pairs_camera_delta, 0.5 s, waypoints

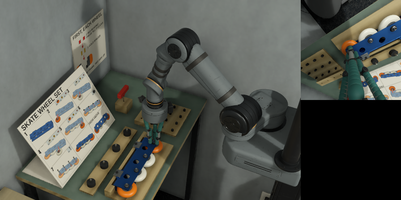R 15 163 1694, -1 76 66, -21 64 -74, 17. Base. Camera 1304, 1 -75 -66

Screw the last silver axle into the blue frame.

position x=-1 y=+0 z=+1 rotation rx=+0.2 ry=-45.1 rz=-39.6 grip=+1 | base forward=+0 left=+0 turn_left=+0.0
